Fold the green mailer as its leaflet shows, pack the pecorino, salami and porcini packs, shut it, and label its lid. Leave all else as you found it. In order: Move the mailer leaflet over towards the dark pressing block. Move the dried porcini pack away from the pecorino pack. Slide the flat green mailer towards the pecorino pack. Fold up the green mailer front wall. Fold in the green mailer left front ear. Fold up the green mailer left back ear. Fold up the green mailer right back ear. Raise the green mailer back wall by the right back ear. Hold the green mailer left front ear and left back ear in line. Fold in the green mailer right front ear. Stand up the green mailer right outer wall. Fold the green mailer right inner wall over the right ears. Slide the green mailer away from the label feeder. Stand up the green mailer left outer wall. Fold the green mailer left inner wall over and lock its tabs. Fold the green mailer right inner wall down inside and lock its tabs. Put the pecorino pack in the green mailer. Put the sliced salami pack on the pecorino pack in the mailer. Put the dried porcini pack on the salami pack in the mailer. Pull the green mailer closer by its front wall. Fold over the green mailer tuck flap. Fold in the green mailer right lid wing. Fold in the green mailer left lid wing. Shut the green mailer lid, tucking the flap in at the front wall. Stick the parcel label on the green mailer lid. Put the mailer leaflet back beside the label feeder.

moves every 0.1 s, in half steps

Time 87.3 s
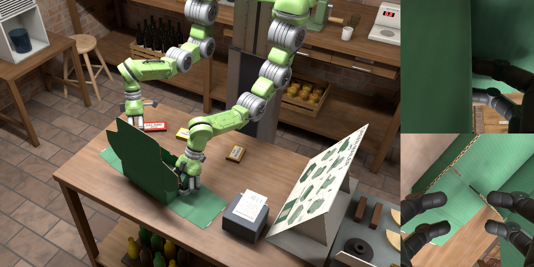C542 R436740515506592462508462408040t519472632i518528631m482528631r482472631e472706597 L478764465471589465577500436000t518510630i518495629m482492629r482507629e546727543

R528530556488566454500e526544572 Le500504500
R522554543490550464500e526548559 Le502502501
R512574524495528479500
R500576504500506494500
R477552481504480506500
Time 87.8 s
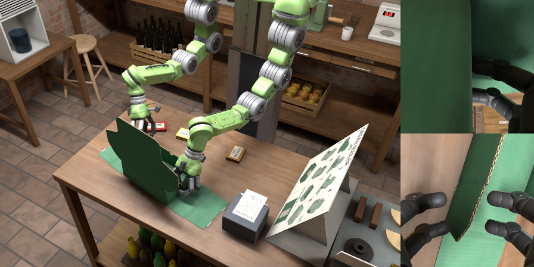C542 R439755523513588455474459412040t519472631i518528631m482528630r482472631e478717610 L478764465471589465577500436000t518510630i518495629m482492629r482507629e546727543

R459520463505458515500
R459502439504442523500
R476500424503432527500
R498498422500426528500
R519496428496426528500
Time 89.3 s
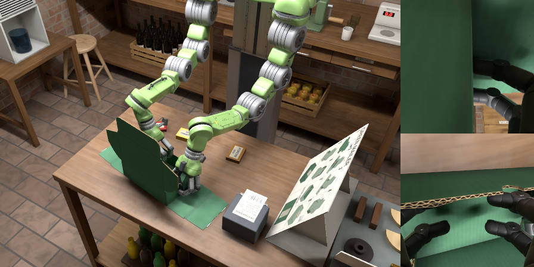C542 R457756498524595481575469442040t519472631i518528631m482528630r482472631e473707580 L478764465471589465577500436000t518510630i518495629m482492629r482507629e546727543

R466500493488494504500
R436492488477488508500
R448452491483490506500
R479416494
R495432496 L506528502503502497500
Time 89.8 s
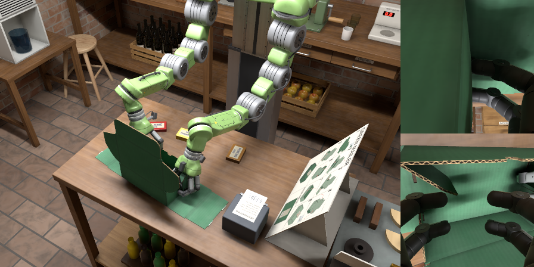C542 R447744496522593471580466451040t519473630i518528631m482528630r482472631e469704581 L478765465471589465577500436000t518510629i518495629m482493629r482508629e546727543

R503476499
Rt500499500
hold
R499496502t500502500i500497500m500497500r500503500
R492476505t500508500i500491500m500492500r500508500
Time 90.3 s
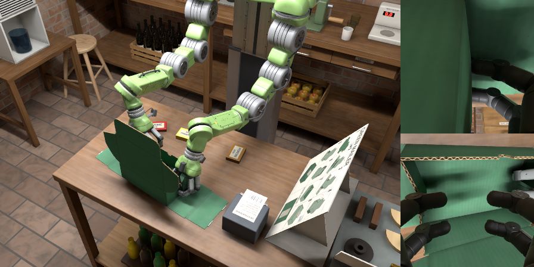C542 R447743497522593472580466450038t519473630i518527631m482527630r482473631e469702580 L478765465471589466577500436000t518510629i518495629m482493629r482508629e546727543

R483456511502506501500t500512500i500488500m500488500r500512500
R472452517506536496500t500510500i500489500m500489500r500511500
R463462524511566489500t500506500i500494500m500495500r500505500e491480518
R454472530512584485500t500495500i500497499m500498499r500502499e492488521
R449480532513590483500t500501497i500488494m500489495r500511494
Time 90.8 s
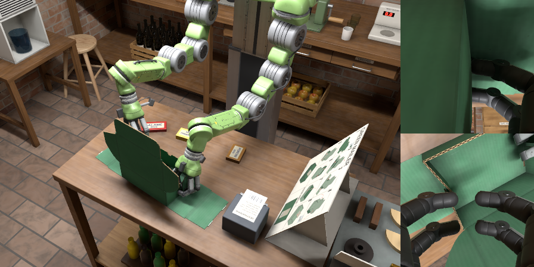C542 R438732502515594469543466417018t519482630i518516631m482516630r482484630e467697584 L478765465471589466577500436000t518510629i518495629m482493629r482508629e546726543

R447490533511594483500t500499500i500499500m500499500r500501500
R448494534506594483500t500504499i500495498m500495499r500505499
R448498534505594482500t500510496i500490495m500490495r500510495
R448502534503594482500t500502501i500504502m500503502r500497502e497494514 Le500518500
R448506534501594481500i500506503e497502525
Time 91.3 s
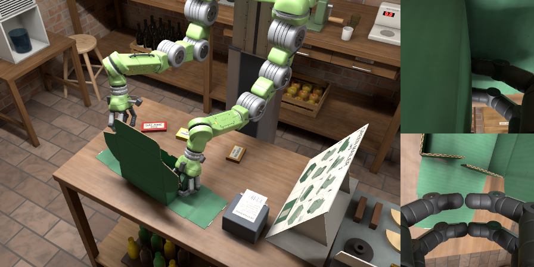C542 R423732512502594467458471414004t519488628i518508628m482509628r482491628e465695591 L478765465471589465577500436000t518509629i518494629m482493629r482508629e546727543

R448510534496594481500r500492504e499506525
R449512532495594481500e501506526
R451518533493594480500e498510523
R452522531491592479500
R452524531488592480500
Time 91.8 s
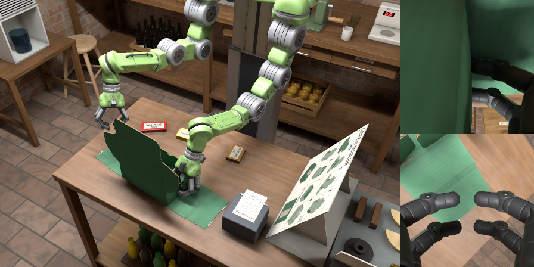C542 R410735519491593464406480471014t519485631i518515631m482515631r482485631e464697598 L478765465471589466577500436000t518510629i518495629m482493629r482508629e546727543

R454530530486592480500e500524522 Le502502501
R459536527485590479500e500518511 Le500510500
R463544524480590479500
R469550520478592479500
R480556514476590478500
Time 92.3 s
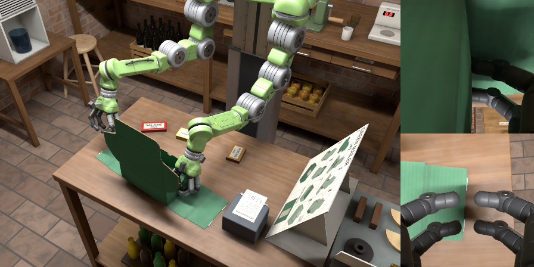C542 R397747527478590462420505560014t519485631i518515631m482515631r482485631e466702603 L478765465471589465577500436000t518510629i518495629m482493629r482508629e546728542

R488554508476582480500
R494536504485552488500
R500512500495520496500
hold
hold
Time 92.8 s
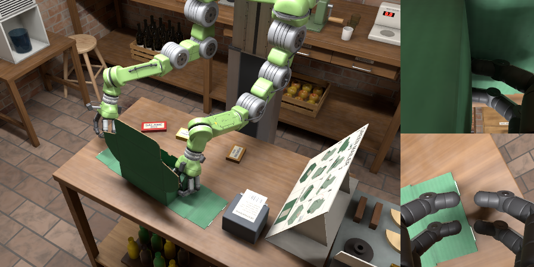C542 R396753528473588462444517581014t519485631i518515631m482515631r482485631e468705605 L478765465471589465577500436000t518510629i518495629m482493629r482508629e546728542

hold
hold
R495538479500494500500
R489570462500490500500
R493564467
R502536484499498502500
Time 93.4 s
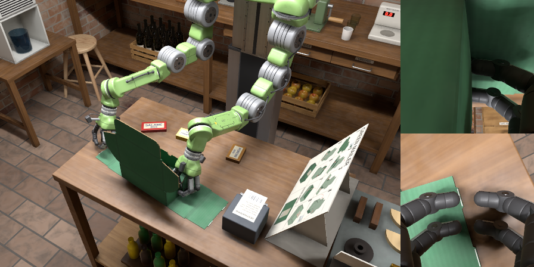C542 R395764522475589461440517578014t519485631i518515631m482515631r482485631e465708602 L478765465471589465577500436000t518510629i518495629m482493629r482508629e546728542

R509518493
R513510494
R515508489
R518508488499500497500
R512506492492500488500
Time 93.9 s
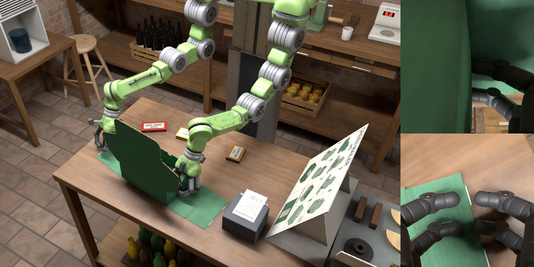C542 R397765520475588460440519578014t519485631i518515631m482517630r482485631e466709601 L478765465471589465577500436000t518510629i518495629m482493629r482508629e546728542

R508506495485500479500m500500501
R505504498480500473500m500498501
R504502500478500472500m500497501
R504500500480500473500m500495500
R505498498481500476500m500494499
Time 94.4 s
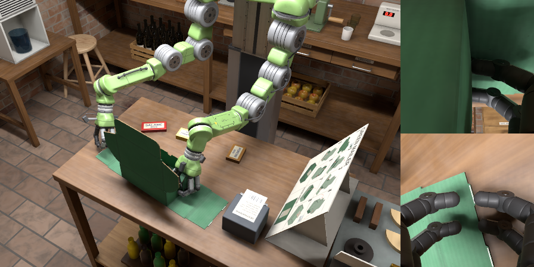C542 R397763520494584446447543573014t519485631i518515631m482520633r482485631e461707603 L478765465471589465577500436000t518510629i518495629m482493629r482508629e546728542

R506494496481502476500m500492498
R508488495480502475500m500491497
R512480492480500475500m500489496
R516472487481500478500m500487495
R524468481489500485500m500486495
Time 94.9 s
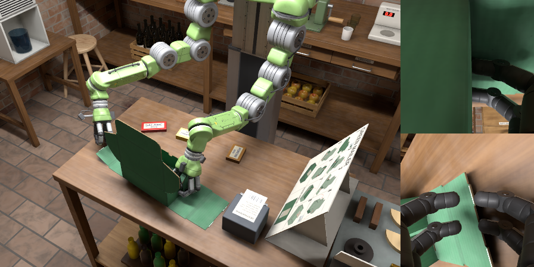C542 R398758520509575434456562565014t519485631i518515631m482520632r482485631e456705605 L478765465471589465577500436000t518510629i518495629m482493629r482508629e546728542

R530468477m500486495
R537468471497502497500
R537472471499502497500m500495501
R537476471m500500504
R535478471m500503505
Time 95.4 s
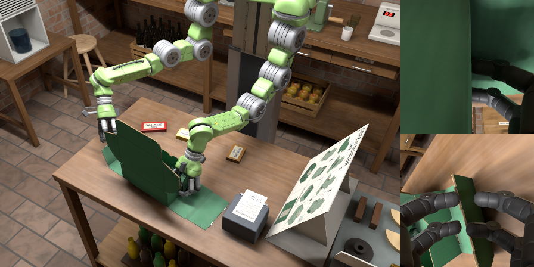C542 R407749513511573433459565564014t519485631i518515631m482506627r482485631e459703604 L478765465471589465577500436000t518510629i518495629m482493629r482508629e546728542

R537484471m500505505
R536490473503498503500m500507504
R528504478517486524500m500508504
R518518488534472545500m500508504
R508526495543466555500m500509504
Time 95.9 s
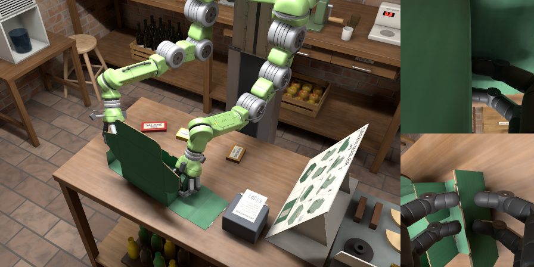C542 R413749509502584447438543566014t519485631i518515631m482515632r482485631e464701600 L478765465471589465577500436000t518510629i518495629m482493629r482508629e546728542

R503526497543466555500
R502528501532476540500
R501524503519486522500
R499514502507494509500m500498499
Rm500497498
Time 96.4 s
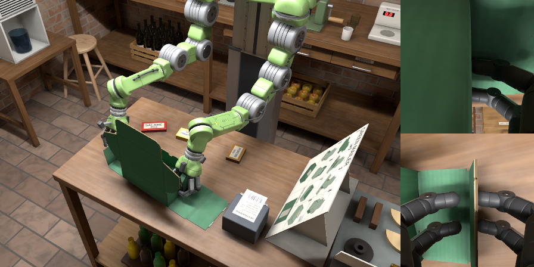C542 R413755510487592463421513560015t519485631i518516631m482517632r482485631e467702594 L478765465471589465577500436000t518510629i518495629m482493629r482508629e546728542

hold
Ri500499499
Rt500503500m500496499r500503500
Rt500505500i500499500m500495500r500505500
Rm500495500
Rt500504500m500501500r500505500
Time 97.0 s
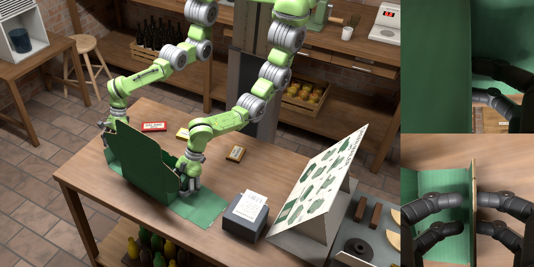C542 R413755510487592463421513560010t519489631i518515631m482513631r482489631e467702594 L478765465471589465577500436000t518510629i518495629m482493629r482508629e546728542

Rt500503500m500501499r500505500
Rt500503500r500505500
Rt500503500r500505500
Rt500504500
Rt500500499i500496498m500497499r500502498
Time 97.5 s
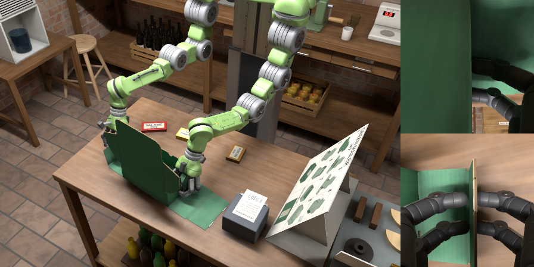C542 R413755510487592463421513560005t519494631i518515631m482515631r482495631e467702594 L478765465471589465577500436000t518510629i518495629m482493629r482508629e546728542

Rt500505496i500488494m500488494r500510493
Rt500510491i500479487m500479487r500518486
R505500498497500497500t500514488i500475482m500476482r500522481
R505498498495502492500t500512490i500477483r500523481e497506503
R504490500491502490500
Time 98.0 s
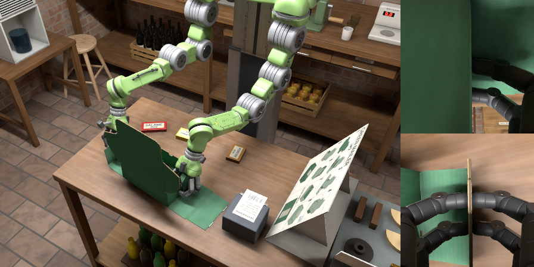C542 R413755510489592462422516560000t519497628i518511629m482511629r482497629e467702595 L478765465471589465577500436000t518510629i518495629m482493629r482508629e546728542

R505480498491500490500e493508506 Le500504500
R509468493e496504499 Le499500502
R518460486500502500500e502500490 Le499500502
R530452477504502506500e514486482
R540448468509500510500e517478472
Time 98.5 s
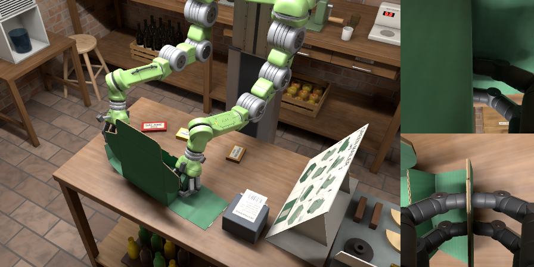C542 R416746508490591460422518560000t519496628i518511629m482512629r482497629e467702594 L478765465471589465577500436000t518510629i518495629m482493629r482508629e546727542

R550452459511500515500
R556462455512502518500
R556474455514502518500
R556484455516502519500e531486452
R549492461514502518500e528498455 Le500506500
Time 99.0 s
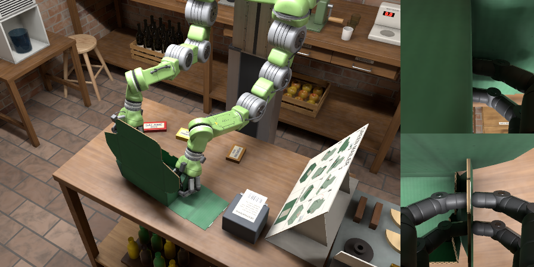C542 R428737498475593472421497561000t519497628i518511629m482512629r482497629e474696584 L478765465471589465577500436000t518510629i518495629m482493629r482508629e546727542

R539496470511502515500e524500464 Le500502500
R522498481505502508500
hold
R506500496498500499500
hold
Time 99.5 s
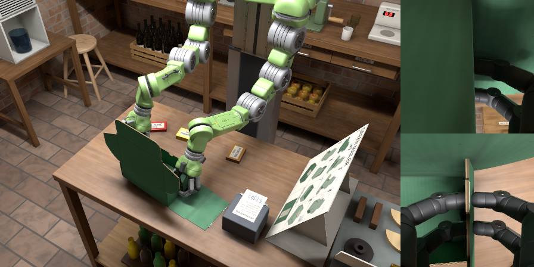C542 R433736495468592478421487560000t519496628i518511629m482512629r482497629e478696579 L478765465471589465577500436000t518510629i518495629m482493629r482508629e546727542

R501500498497502497500t500509493i500482488m500481488r500517486
R483502517487504484500t500503498i500493497m500493497r500507496
R460504538475504471500t500499500i500500501m500500501r500500501
R435502557465504457500t500498500i500501500m500502500r500499500
R425494566461500451500t500498500i500502500m500502500r500498500
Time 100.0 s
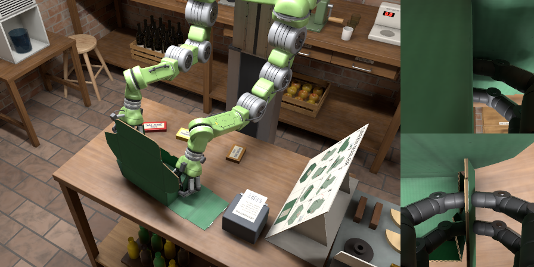C542 R426737501485592465422511562001t519494629i518512630m482513630r482496630e471699588 L478765465471589466577501436000t518510629i518495629m482493629r482508629e546727543

R425468572476492474500t500498499i500503499m500502499r500497499
R429454578496482499500t500492501i500506500m500506500r500492500
R426486576496480499500t500486503i500512501m500511501r500484501
R423532567487484484500t500482502i500516501m500516501r500480501
R451574539480486475500t500483501i500516503m500516504r500481501
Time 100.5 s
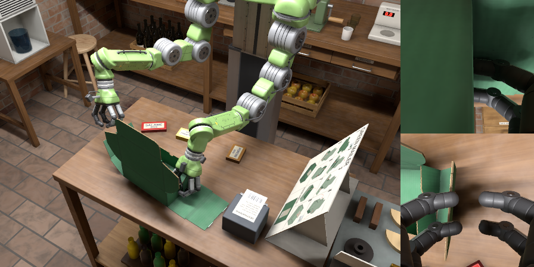C542 R406734520505587451419532549025t519481631i518522630m482523630r482483630e459698600 L478765465471589466577500436000t518510629i518495629m482493629r482508629e546727542

R494592504478486472500i500510500m500510501e469544514 Le502502501
R529580475478486472500i500503500m500503500
R546550458478486474500i500499499m500498498
R556514449475486471500
R562488445474484468500
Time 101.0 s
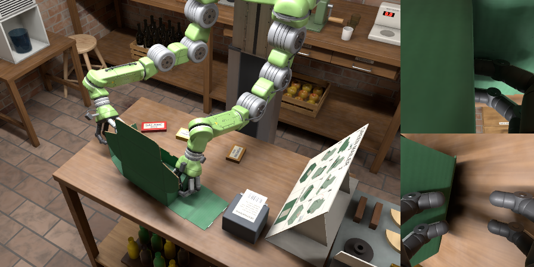C542 R411750515530573438424558531045t519470631i518531631m482531631r482471631e453706600 L478765465471589465577500436000t518510629i518495629m482493629r482508629e546727543

R580482443474484468500
R596490445475484471500
R577492457484490481500
R546488470493496491500r500499500
R527490480500500500500
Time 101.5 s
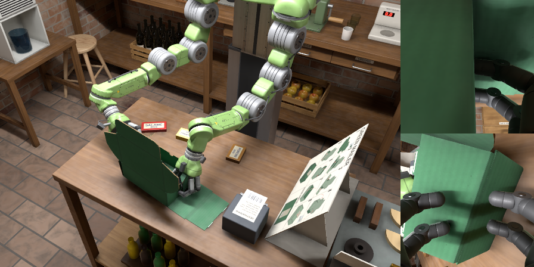C542 R432745501553550431438578509044t519470631i518530631m482530630r482472630e455707596 L478765465471589465577500436000t518510629i518495629m482493629r482508629e546727543

R522498483504504506500
R516512487513508516500r500497502
R511526487523514528500
R502520477531526553500r500498502
R494506470531534570500
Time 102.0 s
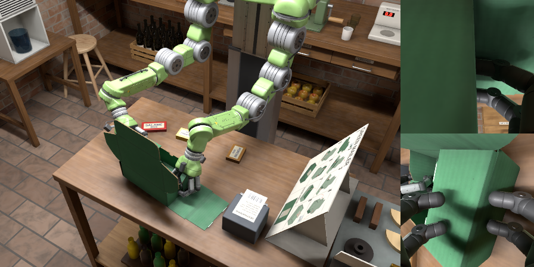C542 R435748497533569436425560527044t519470631i518530630m482530630r482468630e464707596 L478765465471589465577500436000t518510629i518495629m482493629r482508629e546727543

R495504479523528556500
R499514491514518531500
R496524499505506510500r500502501
R496524500497500501500
Rr500503500
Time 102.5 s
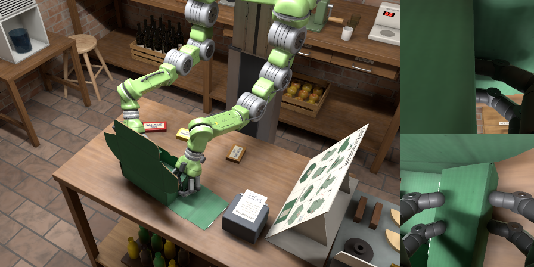C542 R433751494505580440417537542044t519470631i518530630m482530630r482467631e472709596 L478765465471589465577500436000t518509629i518495629m482493629r482508629e546727543

R497510501500500500500
Rr500504500
hold
R497508501500500500500t500503500i500497500m500497500r500501500
R491524496494498500500t500506500i500495500m500495500r500499500
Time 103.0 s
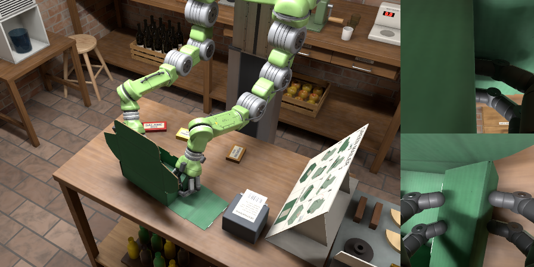C542 R433752494506580440417537541043t519471631i518530630m482530630r482468631e471710596 L478765465471589465577500436000t518509629i518495629m482493629r482508630e546727542

R486542492489496502500
R491544496495504513500i500495500m500495500
R497536503506514524500t500502500i500495500m500495500
R500526504513518528500i500495500m500495500r500502500
R500520504516520530500t500501500i500495500m500495500
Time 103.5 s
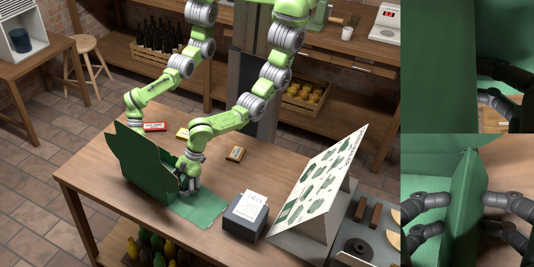C542 R431761494492580440415526546030t519476631i518522630m482522630r482466631e475715598 L478765465471589465577500436000t518509629i518495629m482493629r482508630e546727542

R500514504516520525500t500497500i500495500m500495500
R500510506514518520500i500495500m500495500
R498506506511512515500i500495500m500495500
R499504504510510512500i500495500m500495500
R499502504506508511500i500495500m500495500
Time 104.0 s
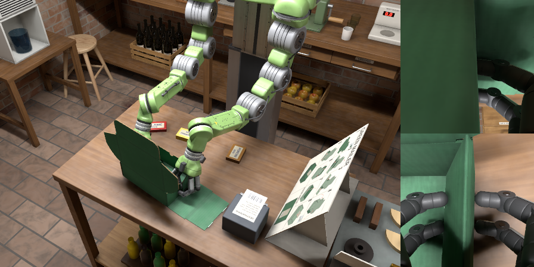C542 R430762496471583452420506559026t519473631i518515630m482515630r482465631e480714596 L478765465471589465577500436000t518509629i518495629m482493629r482508630e546727542

R496500505502506511500i500495500m500495500
R496498505501506509500i500495500m500495500
R496498505500504506500t500507498i500496498m500496498r500509499
R497496503498502506500t500515494i500487491m500487491r500521493
R497496501496502505500t500521489i500479483m500479483r500532485
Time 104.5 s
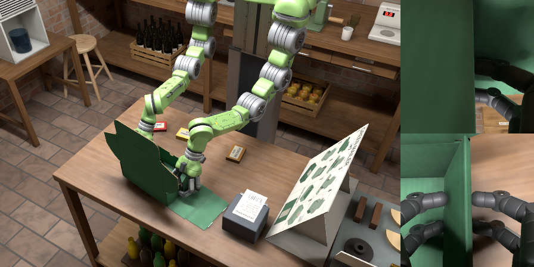C542 R430761496464581454422500563020t519475631i518511630m482511630r482468631e481715597 L478765465471589466577500436000t518509629i518495629m482493629r482508630e546727542

R497496501497502507500t500520489i500476481m500477482r500530484
R498496499497502507500r500525487
Rt499513493m500479483r500517491
Rm500479484r500516493
hold
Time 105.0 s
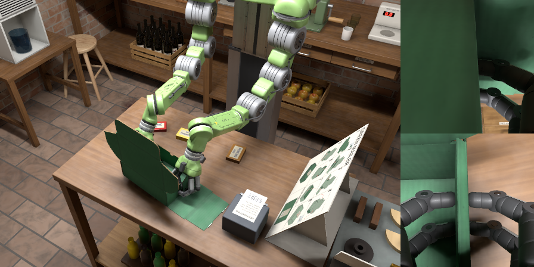C542 R429761497460580455423498564008t519483628i518507629m482507628r482481628e482715596 L478765465471589466577500436000t518509629i518495629m482493629r482508630e546727543

R503498499i500480483r500514493
hold
R503502499
R503512497496498500500
R503524497494496500500
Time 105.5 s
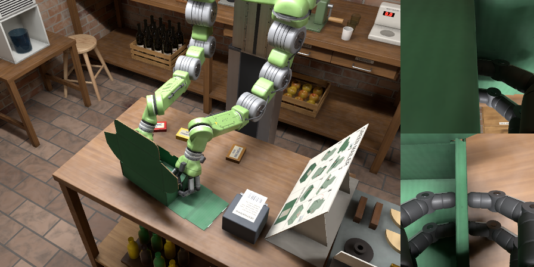C542 R429762497461580454423499563007t519483629i518507629m482507628r482481628e482716597 L478765465471589465577500436000t518509629i518495629m482493629r482508630e546727543

R505530498
R505536498
R507528498i500481485m500482486r500515491
R507518498
R507508498
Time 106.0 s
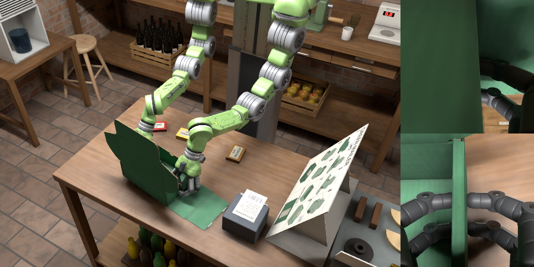C542 R429762497462579452422500562006t519484628i518506628m482506627r482482627e481716597 L478765465471589465577500436000t518509629i518495629m482493629r482508630e546727542

R507498498
R507492498 L505524504
R508488497
R506490496
hold
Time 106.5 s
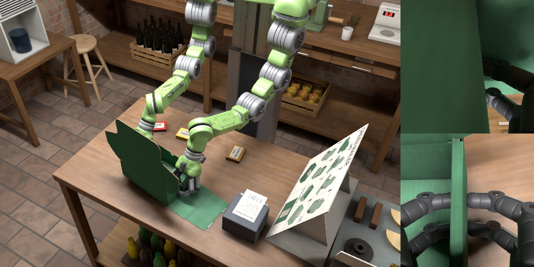C542 R429760497462579453422499562006t519484628i518506628m482506627r482482627e482716598 L478765465471589465577500436000t518509629i518495629m482493629r482508630e546727543

hold
hold
R505504498500498494500
R503508497502496488500
R504510495500494483500
R507508494498492482500
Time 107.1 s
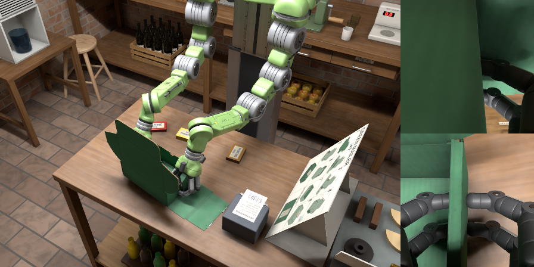C542 R429762497468582452420504560006t519484628i518506627m482506627r482482628e480715597 L478765465471589465577500436000t518509629i518495629m482493629r482508630e546727543

R506504496496490483500
R506500496495490485500i500482487
R508498497
R508496495i500483489
R508496495
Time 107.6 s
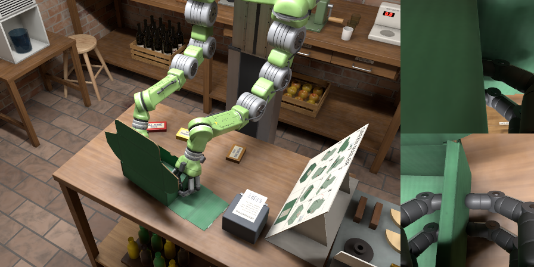C542 R429762497477583448418512556006t519483628i518506626m482505627r482482628e478715598 L478765465471589465577500436000t518509629i518495629m482493629r482508630e546727543

hold
hold
R508498497502506505500 L503512503t500494497i500510494m500511495r500488494
R508498497505514515500 L503502503t500498499i500504498m500504498r500496498
R508498497505518521500 L503500503t500501500i500499500m500499500r500501500
